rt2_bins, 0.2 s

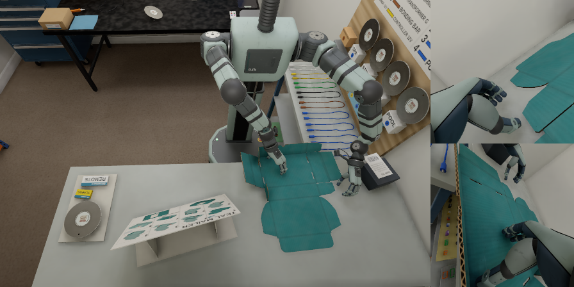R 443 102 873, 3 0 -100, 72 69 2, 81, tips 13 -10 103, 18 89 104, 4 90 105, -11 91 102. L 575 382 892, 34 -31 -89, -94 -6 -34, 44, tips 13 -11 105, 18 -68 105, 3 -68 105, -10 -68 102. Base. Camera 909 -198 1874, -50 0 -86, 0 100 0

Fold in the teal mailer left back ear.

0 127 128 127 130 110 128 0 128 128 128 128 128 128 128 128 128 128 128 128 127 128 126 128 128 128 115 128 128 128 128 128 128 128 128 128 128 128 128 128 128 128
